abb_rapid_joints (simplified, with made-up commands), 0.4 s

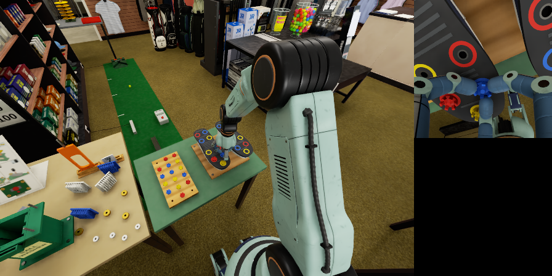R joints 7 29 110 6 38 126, 437 -43 132, -6 6 -100, -74 -67 0, 18, tips 0 -17 131, 15 6 133, -13 12 133. Torso joints 285. Base. Camera 45 183 773, 62 -22 -76, -34 -94 0
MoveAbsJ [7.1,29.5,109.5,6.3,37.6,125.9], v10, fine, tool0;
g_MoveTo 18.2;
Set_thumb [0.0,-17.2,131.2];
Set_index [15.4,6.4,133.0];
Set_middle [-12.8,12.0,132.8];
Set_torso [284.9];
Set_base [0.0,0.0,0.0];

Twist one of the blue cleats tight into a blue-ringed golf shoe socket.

MoveAbsJ [6.6,29.3,109.3,5.2,38.0,138.2], v20, fine, tool0;
g_MoveTo 3.3;
Set_thumb [0.0,-11.3,127.0];
Set_index [0.7,5.1,123.0];
Set_middle [-2.4,-2.2,119.8];
